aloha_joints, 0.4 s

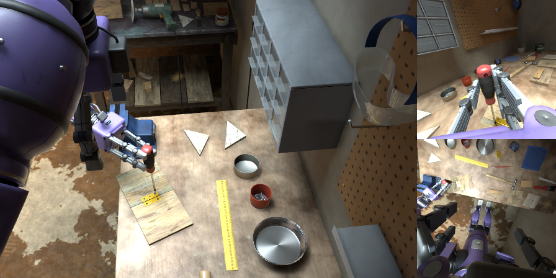R joints 129 47 -65 80 -56 115 -107, 414 5 624, 0 0 -100, 0 -100 0, 128. L joints -1 96 -41 111 54 41 -163, 432 339 187, 76 -63 -15, -63 -77 4, 31. Torso joints 550. Camera 526 -418 1042, 8 68 -73, 99 -11 0
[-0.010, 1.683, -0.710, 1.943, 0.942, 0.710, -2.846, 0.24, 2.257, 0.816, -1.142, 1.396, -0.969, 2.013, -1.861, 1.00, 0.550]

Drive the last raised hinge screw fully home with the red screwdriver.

[-0.264, 1.564, -0.406, 2.027, 1.049, 0.554, -2.994, 0.00, 2.252, 0.817, -1.143, 1.400, -0.968, 2.009, -1.859, 1.00, 0.551]
